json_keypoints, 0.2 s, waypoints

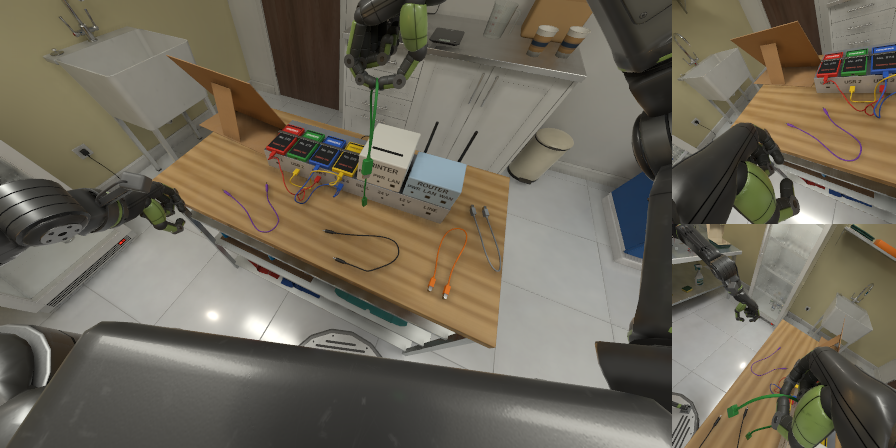R 427 -4 439, -18 6 -98, 26 97 1, 0, tips 18 37 106, 19 51 108, 7 45 63, -10 43 56, -22 42 51. L 329 375 196, 11 -23 -97, -90 -43 0, 10, tips 17 -29 106, 18 -65 107, 6 -43 74, -10 -40 67, -21 -39 60. Base. Head 7 57. Camera 92 10 603, 54 7 -84, 12 -99 0
{"right": {"points": [448.2, -10.4, 557.4, 424.4, -13.4, 439.4, 429.6, 5.9, 439.5], "thumb": [18.0, 36.7, 105.9], "index": [19.2, 50.9, 107.7], "middle": [6.6, 44.7, 63.4], "ring": [-10.5, 43.0, 56.3], "little": [-21.6, 42.1, 51.5]}, "left": {"points": [316.3, 402.3, 311.9, 315.7, 368.7, 195.8, 342.4, 381.4, 195.7], "thumb": [17.5, -29.3, 106.1], "index": [17.7, -64.6, 107.4], "middle": [6.4, -43.1, 73.9], "ring": [-9.7, -40.1, 66.5], "little": [-21.3, -39.2, 59.8]}, "base": [0.0, 0.0, 0.000], "head": [0.122, 0.991]}

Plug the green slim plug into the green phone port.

{"right": {"points": [449.6, -8.1, 557.6, 425.7, -11.2, 439.6, 430.9, 8.1, 439.8], "thumb": [18.1, 40.8, 104.0], "index": [20.2, 46.8, 104.7], "middle": [6.5, 44.6, 62.9], "ring": [-10.1, 42.4, 56.3], "little": [-21.1, 42.1, 51.8]}, "left": {"points": [315.8, 403.4, 310.7, 315.1, 369.6, 194.6, 341.9, 382.3, 194.5], "thumb": [17.4, -29.1, 106.1], "index": [17.0, -64.6, 107.6], "middle": [6.4, -43.1, 74.0], "ring": [-9.7, -40.1, 66.6], "little": [-21.4, -39.5, 58.9]}, "base": [-0.1, -0.1, 0.000]}
